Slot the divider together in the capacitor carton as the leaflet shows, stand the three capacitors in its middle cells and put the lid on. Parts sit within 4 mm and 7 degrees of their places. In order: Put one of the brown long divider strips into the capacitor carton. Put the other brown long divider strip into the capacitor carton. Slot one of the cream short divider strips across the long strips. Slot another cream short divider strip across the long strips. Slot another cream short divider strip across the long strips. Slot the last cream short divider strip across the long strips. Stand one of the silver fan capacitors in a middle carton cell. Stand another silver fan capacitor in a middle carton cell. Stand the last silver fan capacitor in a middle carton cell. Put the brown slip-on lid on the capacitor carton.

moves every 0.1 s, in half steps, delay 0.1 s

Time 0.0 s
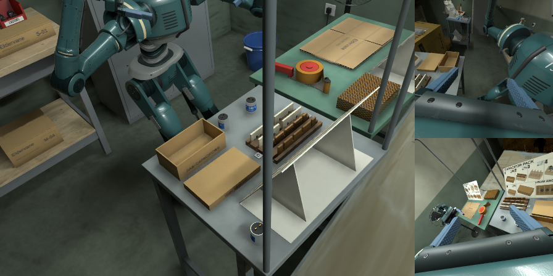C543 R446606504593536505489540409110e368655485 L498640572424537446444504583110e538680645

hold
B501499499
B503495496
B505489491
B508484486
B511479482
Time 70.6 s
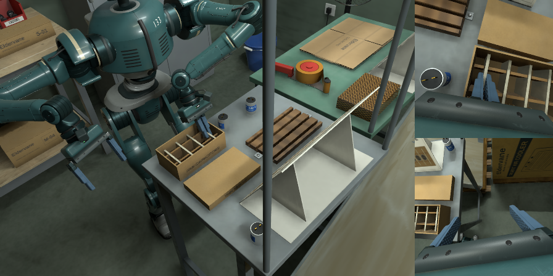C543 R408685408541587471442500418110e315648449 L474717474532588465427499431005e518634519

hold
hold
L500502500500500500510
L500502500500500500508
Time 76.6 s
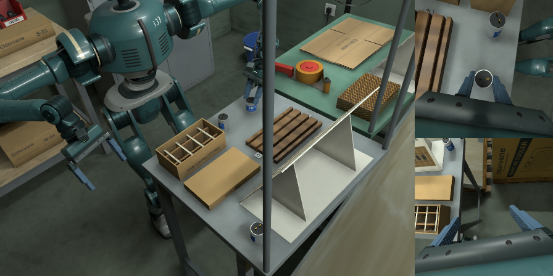C543 R408685408541587471442500418110e315647449 L515714515467590472435500576039e533644603

L495430494498496499500
L489420488500492500500
L478422477500482500500
L466436465500472500500
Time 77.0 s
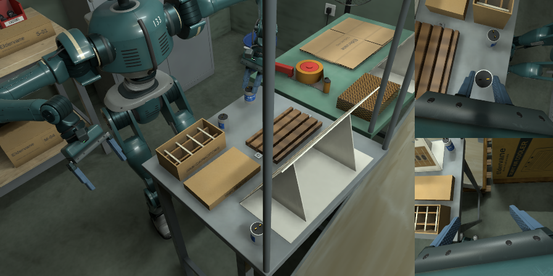C543 R408685408541587471442500418110e315647449 L513699513469590470432501573039e532643605

L459456457500468500500
L457470454500466500500
L457482454499464502500
L457490456499464502500e513466450
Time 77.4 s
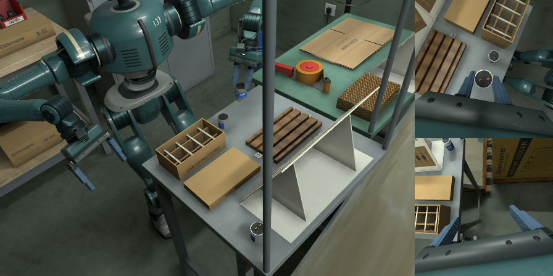C543 R408685408541587471442500418110e315647449 L504690504477590464416501555039e535639598

L457496456499464502500
L457498454500462500500
L457500454500462500500
L457500454500462500500
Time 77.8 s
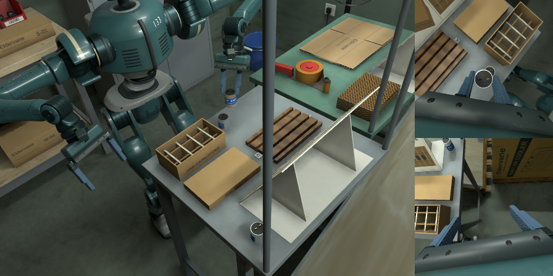C543 R408685408541587471442500418110e315647449 L495689495487590459405501531039e537631585

L457500456499462502500
L457498456498462501500
L457498456498464499500
L457498456500464500500e473466398
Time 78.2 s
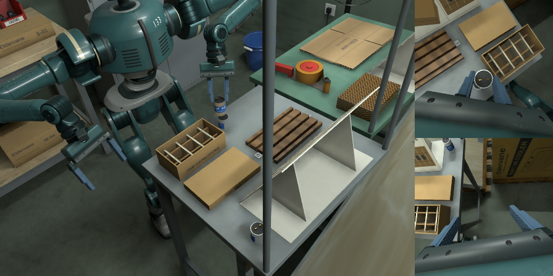C543 R408685408541587471442500418110e315647449 L486689485499590456400500504039e536624566

L457498456499462502500e465468400
L457498456499462502500e459474405
L456500458500462500500e454480407
L457502460500464500500e451486413
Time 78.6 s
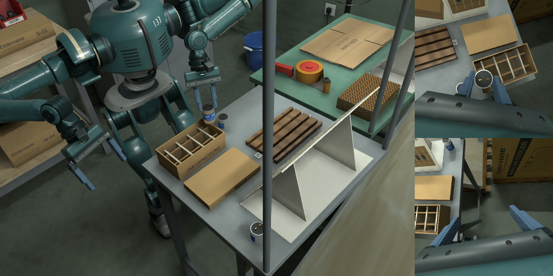C543 R408685408541587471442500418110e315647449 L476689476510590458403500477039e529618545

R500500500500498500500 L466512467500472500500e458496429
L476522476500480500500
L487522488499488502500
L497516497
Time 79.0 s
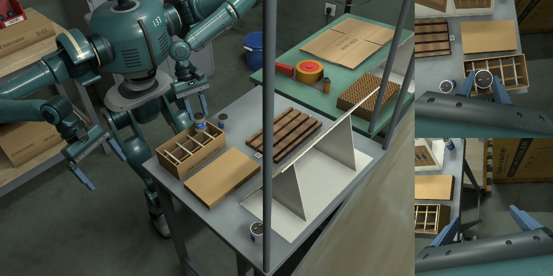C543 R408685408541587472443500418110e315647449 L469692470518590461409500459039e520617529

L502510501
hold
hold
hold
hold
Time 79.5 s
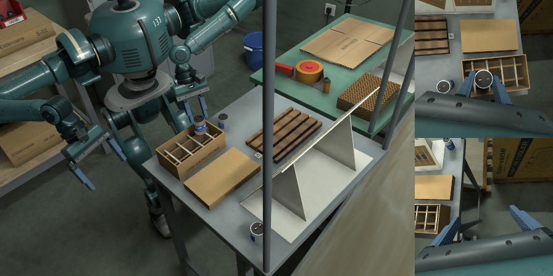C543 R408685408541587472443500418110e315647449 L469694469518590460409499458039e520618528

L500508500499500498500
L498518499
L498524501
L499526502
L502526501500502500500
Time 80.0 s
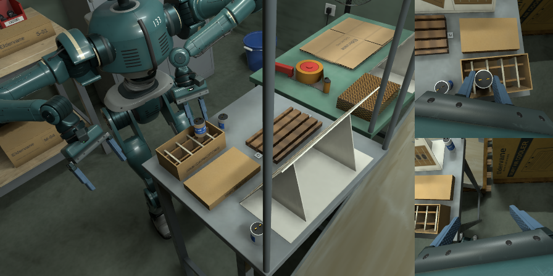C543 R408685408541587472443500418110e315647449 L469697469519590460409500458039e519620526

L500526500
L500526500
L500528500e496512491
L500530500e493514488
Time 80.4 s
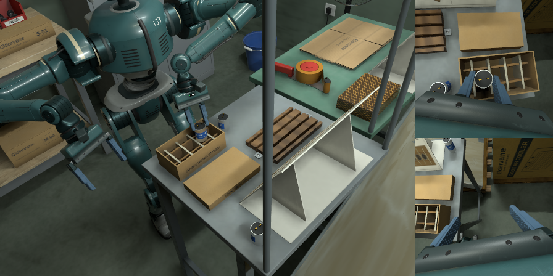C543 R408685408541587472443500418110e315647449 L469703470518590460409500459039e520624525

L500532500e497516489
L500532500
R500500500 L500530500
L500522500
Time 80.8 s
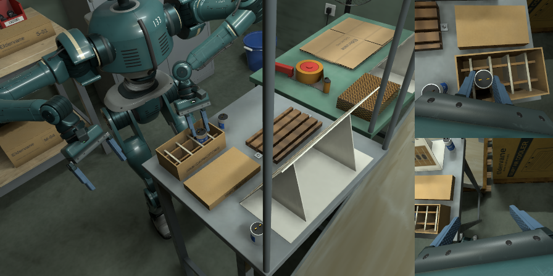C543 R408685408541587472443500418110e315647449 L469709469518590460409500459039e519627522

L500514500
L500506500
hold
hold
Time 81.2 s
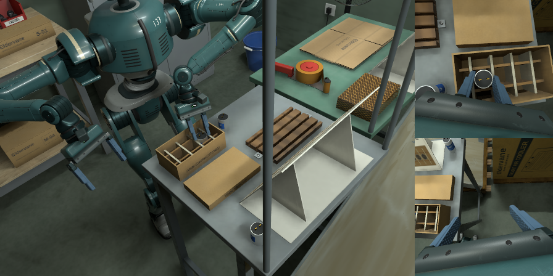C543 R408685408541587472443500418110e315647449 L469713469518590460409500459039e519629521

L500500500500500500510
hold
hold
hold
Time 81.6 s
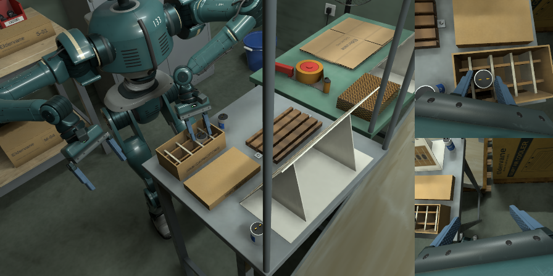C543 R408685408541587472443500418110e315647449 L469713469518590460409500459049e519629521

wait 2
L500478500
L501456502
L506444508500510500500
L514446517500520500506e519462547
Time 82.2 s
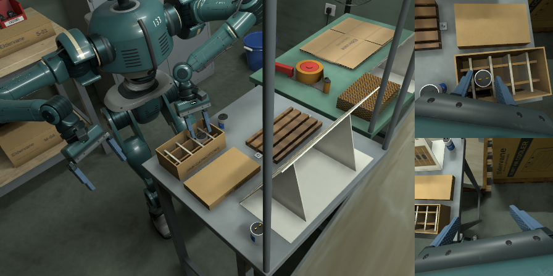C543 R408685408541587472443500418110e315647449 L469708470518590460409500459049e519627523

L520464523500528500500e529470558
L523484528500532500500
L525496530500536500500
L524498532500536500500
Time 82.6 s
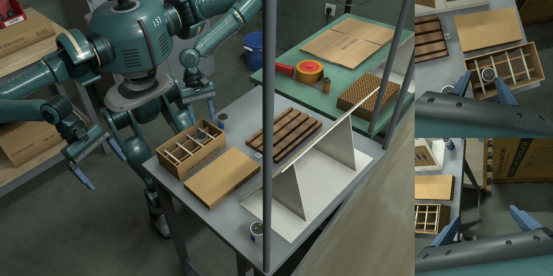C543 R408685408541587472443500418110e315647449 L473701474511590457403500476055e525621534

L524500532500536500500
L522498531500536500500
L524498532500536500500
L524498532500536500500e519504572
